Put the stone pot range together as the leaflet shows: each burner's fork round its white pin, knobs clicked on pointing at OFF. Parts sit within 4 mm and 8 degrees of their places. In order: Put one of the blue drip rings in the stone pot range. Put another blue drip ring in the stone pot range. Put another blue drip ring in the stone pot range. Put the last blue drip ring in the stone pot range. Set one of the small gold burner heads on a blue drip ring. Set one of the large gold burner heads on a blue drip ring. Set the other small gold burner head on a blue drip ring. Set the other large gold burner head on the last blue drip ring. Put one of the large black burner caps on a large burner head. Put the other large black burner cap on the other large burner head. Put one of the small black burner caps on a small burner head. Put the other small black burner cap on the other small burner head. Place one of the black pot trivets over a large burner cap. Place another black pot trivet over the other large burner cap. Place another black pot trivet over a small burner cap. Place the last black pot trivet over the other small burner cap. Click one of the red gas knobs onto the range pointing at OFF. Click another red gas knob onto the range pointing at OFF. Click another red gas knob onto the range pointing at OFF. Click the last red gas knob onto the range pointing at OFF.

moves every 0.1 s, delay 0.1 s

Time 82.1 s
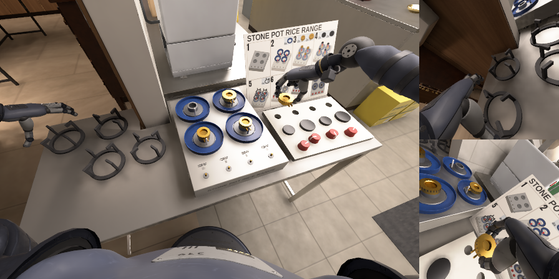C555 R569603371501600500425500566048t515515624i524578626m506578625r490543556l478542551e618549284 L361614339501600500447501415096t515535607i521371608m504371609r488370606l469376584e361549245

R447489489
R447490490500499501500
R447489491e482487516
R446489492e478485518
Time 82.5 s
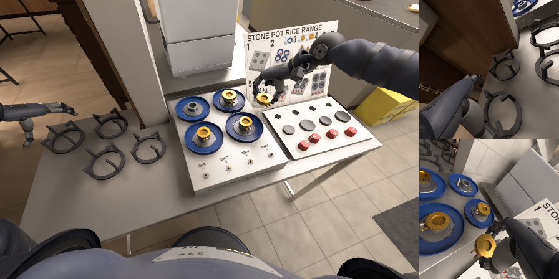C555 R546599366501600500424501565048t515515624i524578626m506578625r490543556l478542551e613544289 L361614339501600500447501415096t515535607i521371608m504371609r488370606l469376584e361549245

R446489492e475486519
R446490493e471488520
R447489496e468489520
R447490498500499500500e464490520
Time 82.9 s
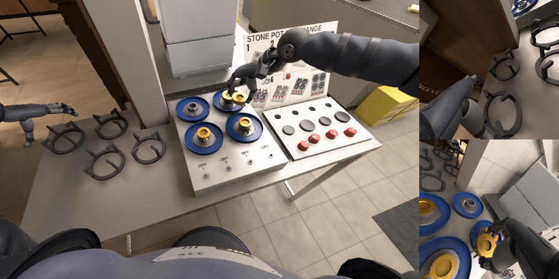C555 R523595363500600500424500565048t515515624i524578626m506578625r490543556l478542551e602538297 L361615339501600500447501415096t515535607i521371608m504371609r488370606l469376584e361549245

R446489500e461490519
R446491503e456493519
R448495505e457497516
R454504505e461503513
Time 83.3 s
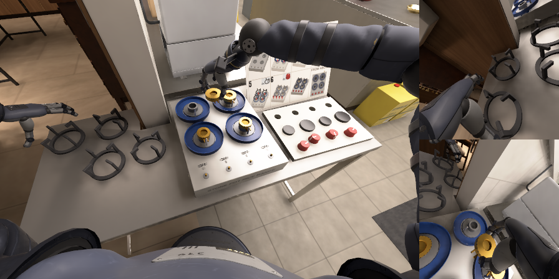C555 R499591363501600500423501564048t515515624i524578626m506578625r490543556l478542551e585534305 L361615339501600500447501415096t515535607i521371608m504371609r488370606l469376584e361549245

R463513505e465507511
R478519503501499500500
R490518501
R498512500
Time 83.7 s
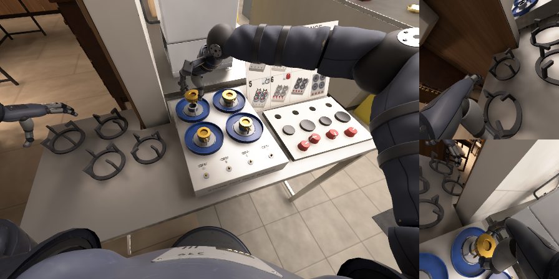C555 R483596365501600500423501564048t515515624i524578626m506578625r490543556l478542551e571537310 L361615339501600500447501415096t515535607i521371608m504371609r488370606l469376584e361549245

hold
hold
hold
R501499499500500501500
